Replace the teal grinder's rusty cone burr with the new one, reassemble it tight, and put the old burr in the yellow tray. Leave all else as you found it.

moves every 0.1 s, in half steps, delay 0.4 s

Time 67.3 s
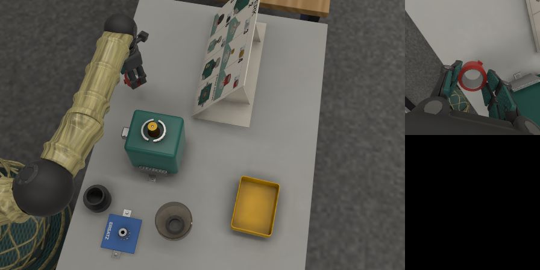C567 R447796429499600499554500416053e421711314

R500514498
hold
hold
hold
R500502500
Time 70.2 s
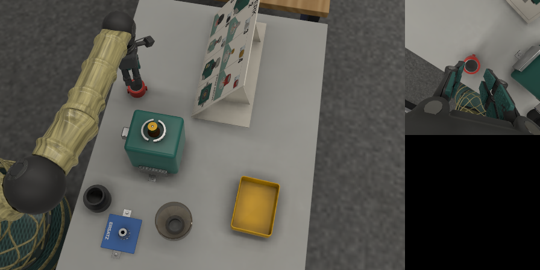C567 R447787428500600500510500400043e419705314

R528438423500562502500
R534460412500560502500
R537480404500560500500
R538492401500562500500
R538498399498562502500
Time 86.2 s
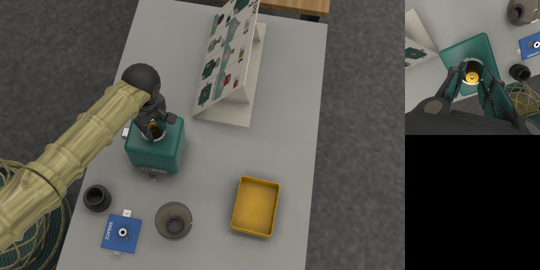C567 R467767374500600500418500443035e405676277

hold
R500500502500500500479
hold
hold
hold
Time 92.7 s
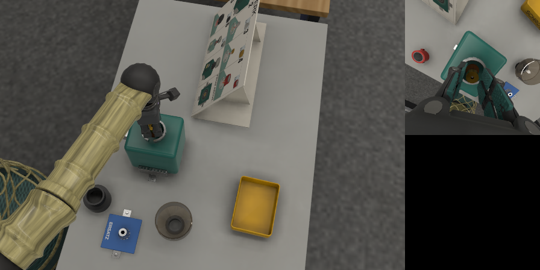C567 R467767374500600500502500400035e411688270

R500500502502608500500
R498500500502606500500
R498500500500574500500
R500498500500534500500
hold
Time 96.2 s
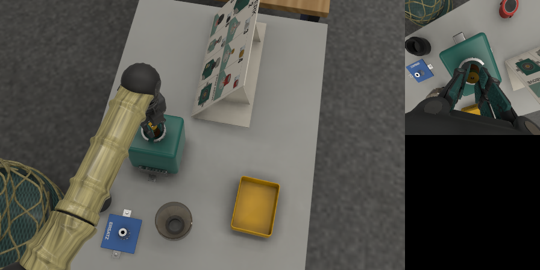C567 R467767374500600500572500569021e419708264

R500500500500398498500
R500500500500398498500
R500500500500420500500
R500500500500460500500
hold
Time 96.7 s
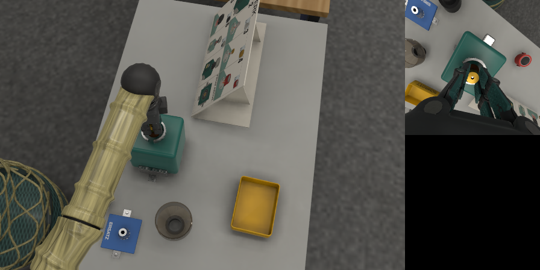C567 R467767374500600500482500598021e421715263

hold
R500500500500500500514
hold
hold
hold
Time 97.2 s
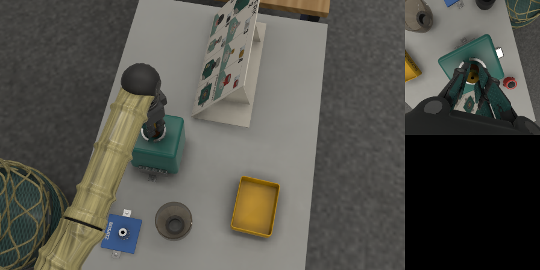C567 R467767374500600500440500580021e422718263

R498500502500508500500
R500500502500542500500
R500500500500580500500e497486504
R500498500500600500500
R498498500500604500500
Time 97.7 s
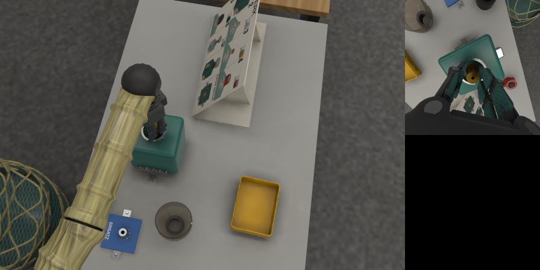C567 R467767374500600500441500581035e422718263

R498498500500604500500
R500498502500606500500
R500500500500606500500
R500498500502606500500e492478501
R500498500502608500500
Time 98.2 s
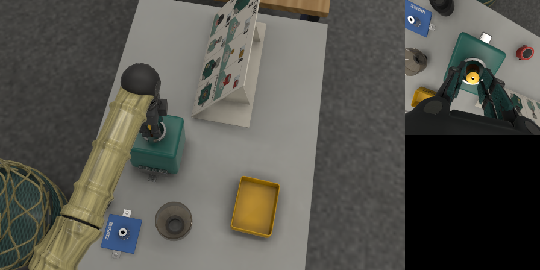C567 R467767374500600500515500599035e421714263

R500500498502608502500
R500500500500606500500
R498500500500608500500
R498496500500608500500
R500498500502608500500
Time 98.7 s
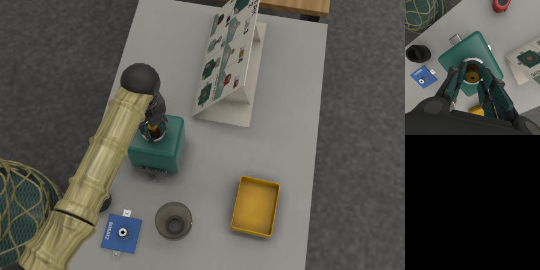C567 R467767374500600500591500541035e419707264

R500500500502608500500
R498500500500606502500
R500498502500608500500
R500498502500606500500
R498498500500608500500e484466512
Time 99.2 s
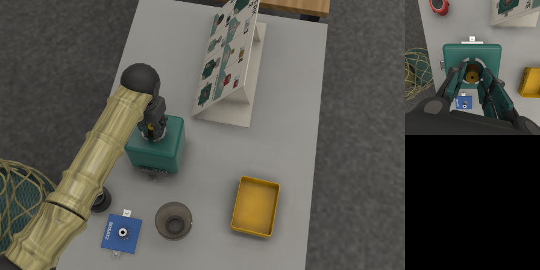C567 R467767374500600500584500446035e415698266

R500498500500608500500
R500500500500608500500
R500500502500606500500
R500500502500606500500
R500500502502608500500
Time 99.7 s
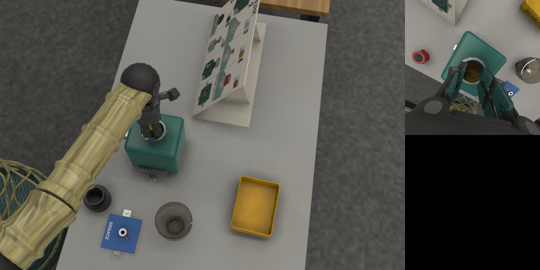C567 R467767374500600500499500400035e411688269

R500498502502608500500
R500498500500604500500
R500498500500572500500
R500498500500530500500
hold
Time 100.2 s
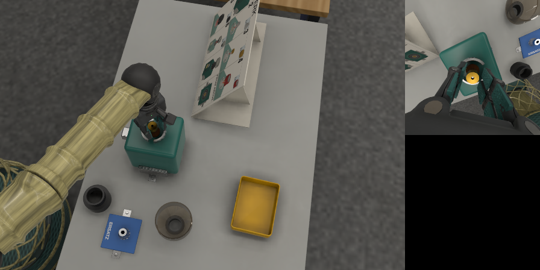C567 R467767374500600500416500446035e405678276

hold
R498500502
hold
hold
R498500502
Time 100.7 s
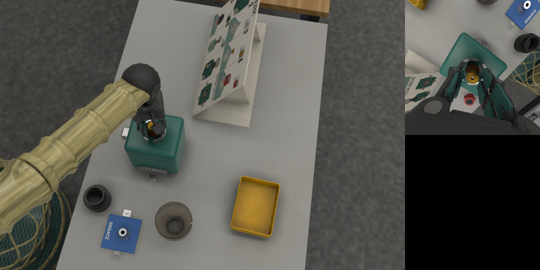C567 R467767374500600500401500486035e401671280

hold
hold
hold
R500500500500500500479
hold
hold
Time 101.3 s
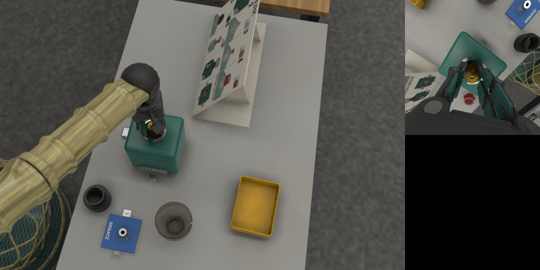C567 R466767374500600500401500486035e401671281

hold
hold
hold
R498500502500482500500
R498498502500442500490
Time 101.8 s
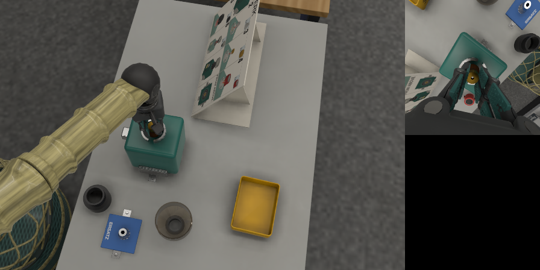C567 R467767374500600500401500486021e401671281

R498498502500408500500
R498498500500394500500
R498498500500392500500
R498498500500390500500
R496498499500390500500
R496498499500392500500
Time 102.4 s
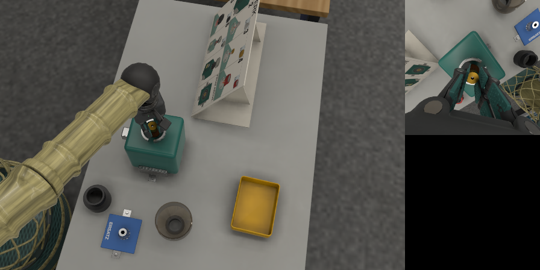C567 R467767374500600500413500451021e404676277

R496498499500392500500
R498498500500392500500
R498498500498392500500
R498498500498392500500
R498498500500392500500
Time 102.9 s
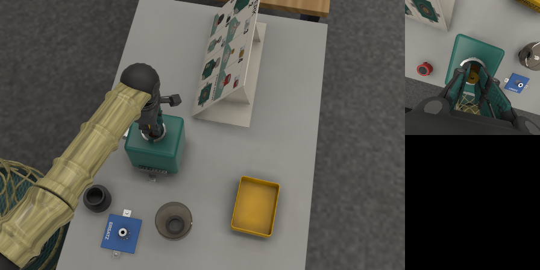C567 R467767374500600500495500400021e410687270

R498498500500392500500
R498498500500392500500
R498498500500392500500
R498498500498392500500
R498498500498390500500
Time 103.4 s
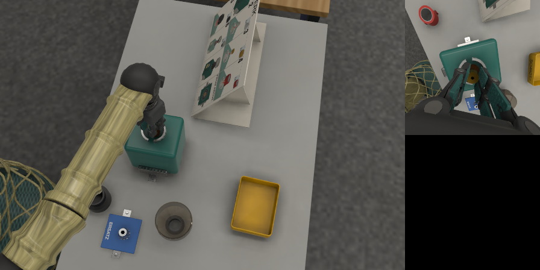C567 R467767374500600500581500442021e415697266

R498498500500392500500
R498498500500392500500
R498498500500392500500
R498498502500392500500e511534496
R498500502500394498500
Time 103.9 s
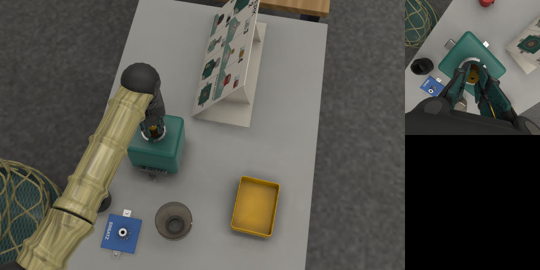C567 R467767374500600500593500537021e418706264

R498500502500396500500
R498500502500398500500
R500500502500398500500
R498498500500406500500
R498494500500444500500
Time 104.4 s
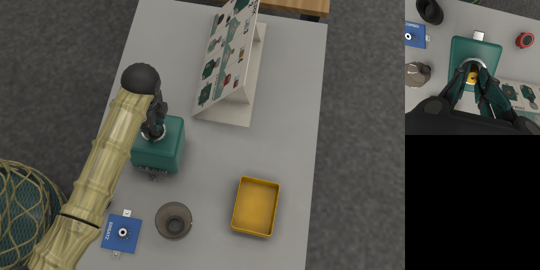C567 R467767374500600500518500598021e421714263

R500492502500480500500
R500492502
hold
hold
hold
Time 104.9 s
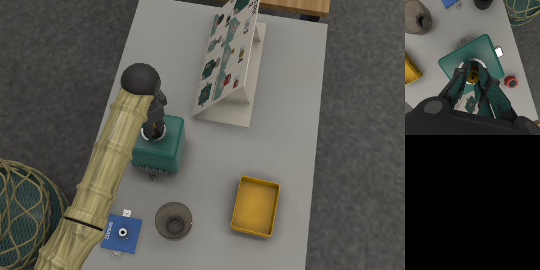C567 R467767374500600500441500581021e422718263

hold
hold
R500498500
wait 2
R500496500
R499480504500504500500
R500462514500508500500
R499460546500516500500
R500474579500526500500e509486576
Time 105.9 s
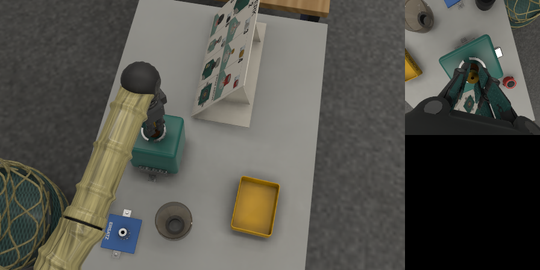C567 R467765374500600500440500580021e422718263

R500488603498530500500
R502496608500532498500
R501498609500534498500
R501500609500534498500
R501508611500532498500
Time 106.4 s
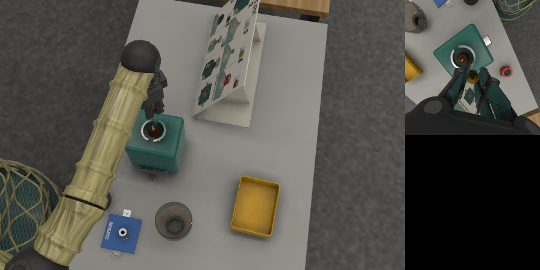C567 R467758386499600500453500588021e423714272

R499518609502532498500
R501534601502534498500
R502550595502534498500
R501568585500532498500
R501580573500532498500
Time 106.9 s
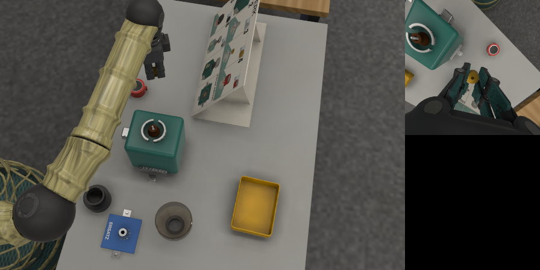C567 R468759415499600499481501598021e423712302

R501592557502534498500
R502600543502534498500
R502606529500534498500
R501608520500532498500
R500608512502532500500
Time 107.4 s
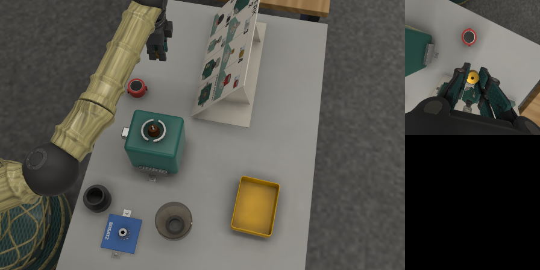C567 R468775438499600499512501599021e421720327

R499604506502530500500
R500580502500518500500
R500554500500506498500
R500530500
R500516498
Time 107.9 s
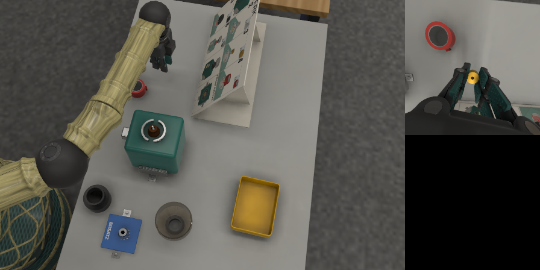C567 R469803445500600500542500591021e421734335

hold
R498502500
hold
hold
hold
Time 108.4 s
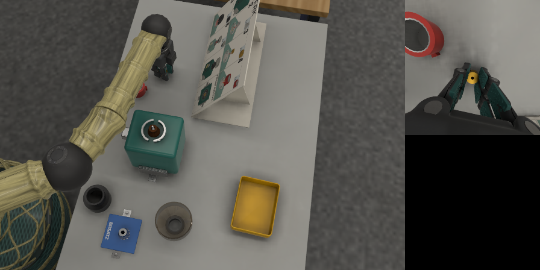C567 R469815445500600500547500588021e422741335

R500502500
R500506500
R500500500
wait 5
R500500500500500500523
hold
hold
hold
hold
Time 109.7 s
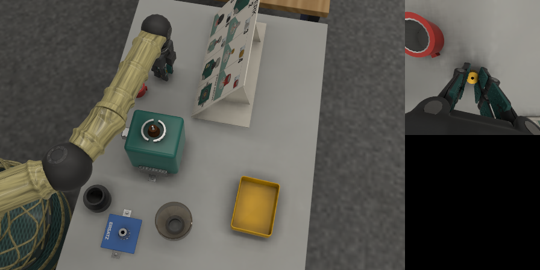C567 R469815445500600500547500589021e422741335

hold
R500474500500502500500
R500444498500508500500
R499414496500520500500
R499398494500532500500
R500390486500536502500
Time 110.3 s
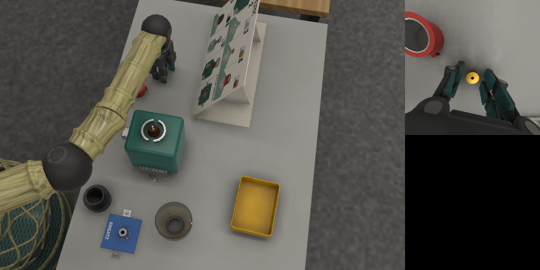C567 R469815445500600500547500588044e422741335

R499392478500538502500
R501394468500538500500
R498400457500538500500
R499408443500538502500
R499418427500538502500
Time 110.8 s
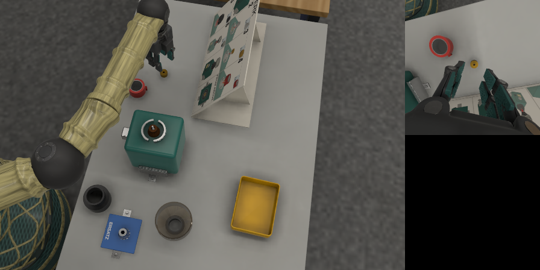C567 R469790443500600500566500575044e421729333

R501434413500538502500
R501448403500538500500
R500468395500538502500
R499484391500538502500
R499494389500538502500
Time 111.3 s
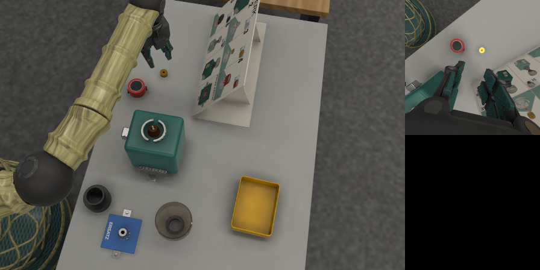C567 R468765428501600500589499546044e420712320

R499498389500538502500
R499500389500538502500
R499504389498538502500
R499518401498536502500
R500530421500530502500
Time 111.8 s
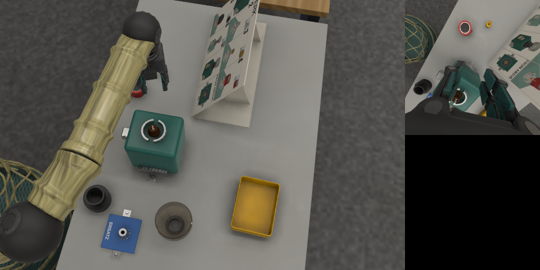C567 R467759400501600501599499513044e420703291

R499546453500520502500
R498550484
R500542500
R502526500
R500512498
